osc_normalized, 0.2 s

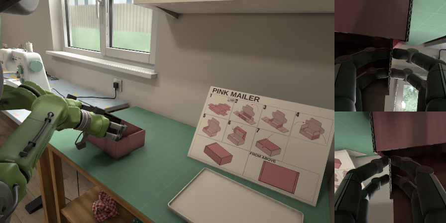R 415 -68 103, 89 1 -46, 4 100 8, 0, tips 18 -7 147, 18 7 146, -18 7 146, -18 -7 146. L 425 120 99, 88 2 -47, -7 99 -9, 0, tips 19 8 130, 18 -6 130, -18 -8 129, -18 7 129. Base. Camera 9 -584 417, 75 57 -33, 63 -77 9

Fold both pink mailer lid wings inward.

[0.007, 0.002, 0.017, 0.004, 0.051, 0.001, 1.00, 0.000, -0.069, 0.031, 0.000, 0.081, 0.038, 0.000, 0.082, 0.032, 0.000, -0.069, 0.025, 0.000, 0.000, 0.016, -0.003, 0.040, 0.000, 1.00, 0.000, 0.032, 0.014, 0.000, -0.044, 0.019, 0.000, -0.056, 0.019, 0.000, 0.050, 0.019, 0.000, 0.000, 0.000]
